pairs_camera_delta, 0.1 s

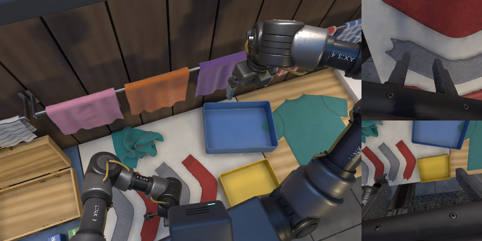R 196 -94 789, -1 42 91, 92 -35 17, 110. L -43 398 1143, 0 42 91, -4 -91 42, 39. Camera 1284, 0 -42 -91

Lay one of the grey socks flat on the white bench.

R: position x=-1 y=+0 z=-1 | L: position x=+13 y=+27 z=+6 rotation rx=+0.5 ry=-0.6 rz=-1.4
